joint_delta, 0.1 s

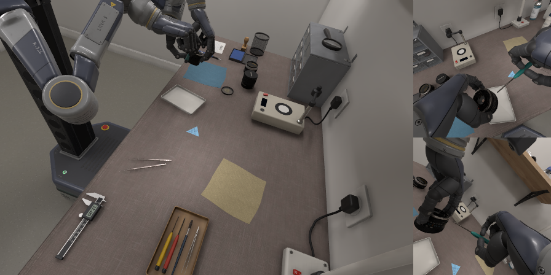R joints 18 66 -70 117 14 -94 50, 498 -5 231, 45 -3 -89, 85 32 42, 0, tips 19 36 107, 20 54 108, 7 46 63, -10 43 56, -22 42 51. L joints 38 62 -55 105 59 -99 56, 476 108 187, -23 -35 -91, -97 1 24, 55, tips 15 -14 124, 23 -83 125, 5 -84 125, -10 -43 55, -22 -42 51. Torso joints 536. Camera 685 -605 596, -8 65 -75, 94 30 16

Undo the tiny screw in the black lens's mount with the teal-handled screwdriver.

R511503488503500506509501t501506498i500493495m500500500r500500500l500500500 L500501501500501499500485t503459487i498522497m500521494r500500500l500500500
